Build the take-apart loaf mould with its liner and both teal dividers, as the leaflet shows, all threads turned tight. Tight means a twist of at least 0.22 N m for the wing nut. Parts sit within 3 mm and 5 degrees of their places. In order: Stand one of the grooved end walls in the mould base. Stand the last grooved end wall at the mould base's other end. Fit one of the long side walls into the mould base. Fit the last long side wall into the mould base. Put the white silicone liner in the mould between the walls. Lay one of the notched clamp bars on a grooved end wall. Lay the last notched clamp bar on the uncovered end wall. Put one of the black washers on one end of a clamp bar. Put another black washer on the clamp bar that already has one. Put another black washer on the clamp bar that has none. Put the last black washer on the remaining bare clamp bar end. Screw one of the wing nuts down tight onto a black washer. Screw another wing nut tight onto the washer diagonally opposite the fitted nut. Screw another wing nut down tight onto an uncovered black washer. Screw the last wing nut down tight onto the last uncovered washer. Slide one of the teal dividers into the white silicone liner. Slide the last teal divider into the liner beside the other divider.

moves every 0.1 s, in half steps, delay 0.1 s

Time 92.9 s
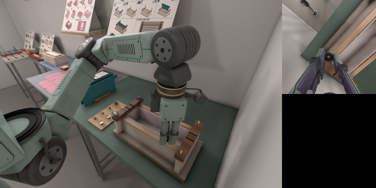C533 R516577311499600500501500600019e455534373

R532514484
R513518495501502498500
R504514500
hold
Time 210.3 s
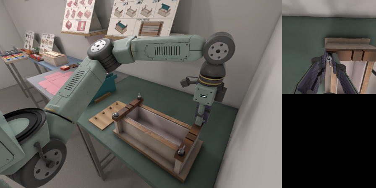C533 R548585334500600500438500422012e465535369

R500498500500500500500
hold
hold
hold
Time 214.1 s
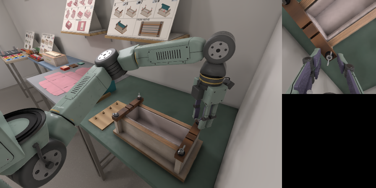C533 R548585335499600500464499593039e468544372

R500500500500384500500e491472491
R500500500500382500500e496492498
R498500499500382500500e499502502
R501500498500384500500e502504501
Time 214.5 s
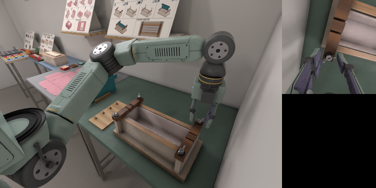C533 R548585335499600500404499530039e466538370

R501500498500382500500
R501500498500384500500e492474490
R500500500502388501461
R500500500500430500500
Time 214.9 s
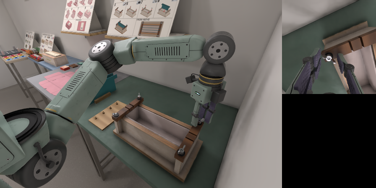C533 R548585334499600500417499445039e466536369

R500498500500476500500
hold
R500500500
hold
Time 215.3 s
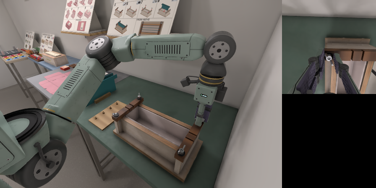C533 R548585335499600500438500421018e465533368

hold
hold
hold
hold
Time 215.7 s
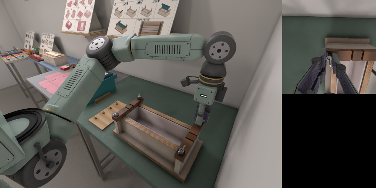C533 R548585335499600500438500422011e465533368

hold
hold
R500500500500550500500
R500500500500598500500
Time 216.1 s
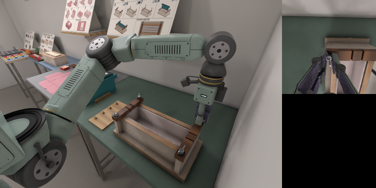C533 R548585335499600500438499422011e465533368

R500500500498614499500
R499500502498616499500e510540516
R499500502500614500500
R502500501500614500500
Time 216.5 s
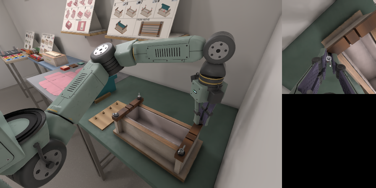C533 R548585335499600500400499492011e467540371

R502500501498616499500
R502500501498618499500
R502500501498616499500
R502500501498614499500e504508502
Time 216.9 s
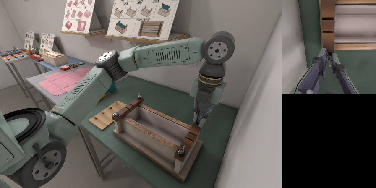C533 R548585335499600501431499573011e469547372

R504500500498616499500
R504500500498616499500e499492497
R503500499498618499500
R503500499500616500500e503502499
